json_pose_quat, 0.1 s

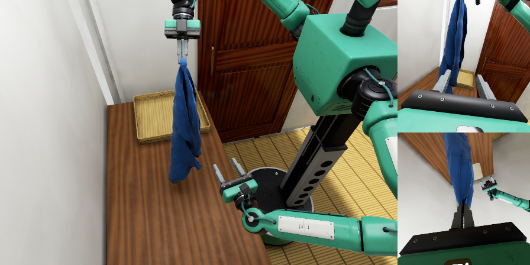R 658 51 1526, 11 66 -75, -99 17 1, 4. L 542 302 1264, 26 -97 0, -97 -26 1, 60. Base. Camera 693 741 1944, -9 -66 -75, -99 12 1
{"right": {"position": [0.658, 0.051, 1.526], "rotation": [0.269, -0.603, 0.714, 0.231], "gripper": 0.004}, "left": {"position": [0.542, 0.302, 1.264], "rotation": [0.434, 0.561, -0.429, 0.560], "gripper": 0.060}, "base": [0.000, 0.000, 0.000]}

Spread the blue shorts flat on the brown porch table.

{"right": {"position": [0.659, 0.051, 1.526], "rotation": [0.272, -0.600, 0.716, 0.229]}, "left": {"position": [0.542, 0.298, 1.263], "rotation": [0.430, 0.564, -0.425, 0.562]}}
